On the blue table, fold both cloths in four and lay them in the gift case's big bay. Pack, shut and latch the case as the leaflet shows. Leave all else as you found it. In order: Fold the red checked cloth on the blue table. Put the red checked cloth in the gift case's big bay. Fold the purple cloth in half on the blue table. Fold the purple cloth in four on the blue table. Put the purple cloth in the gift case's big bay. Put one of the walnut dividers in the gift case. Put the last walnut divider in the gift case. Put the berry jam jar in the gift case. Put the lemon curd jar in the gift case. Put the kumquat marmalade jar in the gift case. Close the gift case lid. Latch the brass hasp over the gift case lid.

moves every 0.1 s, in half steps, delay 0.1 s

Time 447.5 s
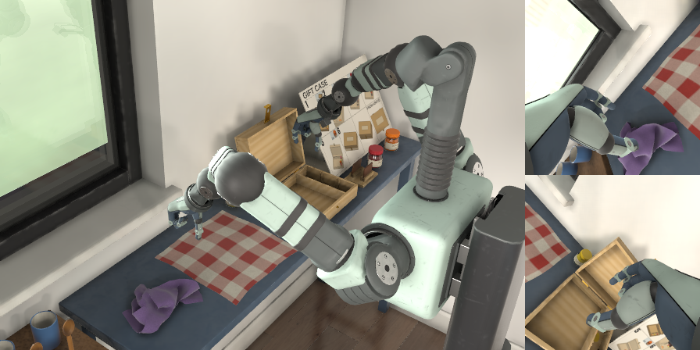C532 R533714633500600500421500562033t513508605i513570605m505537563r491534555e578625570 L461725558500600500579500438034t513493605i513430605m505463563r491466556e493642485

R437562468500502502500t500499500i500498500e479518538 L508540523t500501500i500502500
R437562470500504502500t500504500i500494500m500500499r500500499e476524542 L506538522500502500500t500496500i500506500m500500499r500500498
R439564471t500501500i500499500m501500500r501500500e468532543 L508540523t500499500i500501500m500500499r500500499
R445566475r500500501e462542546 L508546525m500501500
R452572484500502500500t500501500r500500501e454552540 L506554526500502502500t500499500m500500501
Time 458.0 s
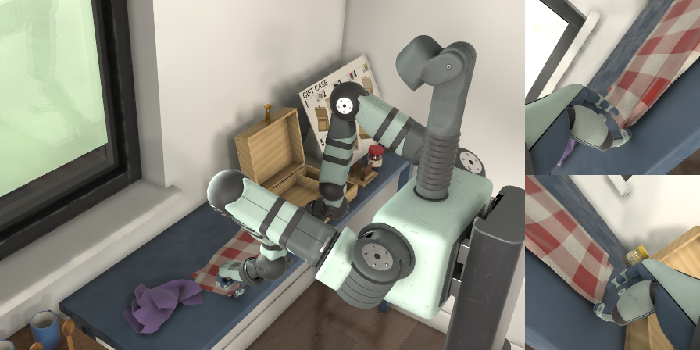C532 R525769608484598512422479559015t513520604i513559606m505537562r492533556e555658594 L486769557484598512578520441016t513480605i513441606m505464561r491467555e489669513

R502496498 L504496500
R502488498 L502486498
R502468498 L502468498
R502454498 L504454500
R504456498 L504456500e502470482
R504466498 L502466498
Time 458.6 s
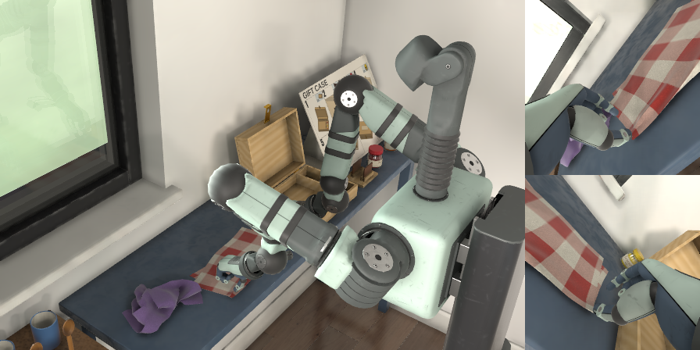C532 R525763608484598513422479559015t513520605i513559606m505536562r492533556e558652593 L486763557484598513578520441016t513480605i513441606m505464562r491467555e490664512

R500482498 L502482500
hold
hold
hold
R502498496500496500500t500498500i500502500 L500498502500506500500t500502500i500498500
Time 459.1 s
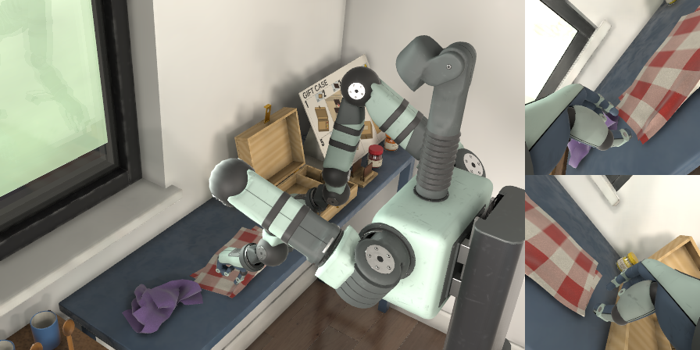C532 R525759608484598512422480559015t513520605i513559606m505536562r492533556e561648592 L486758557484598512578520441016t513480605i513441606m505464562r491467555e490660510

R499496494500488498500t500495500i500505500 L497496508498512500500t500505500i500495500
R495492492500478496500t500491500i500508500 L491492515496520498500t500508500i500492500
R495490490499472494500 L488490523494528497500t500507500
R493488491499466492500 L485488530494532497500
R493486491497464492500 L485488530494534497500
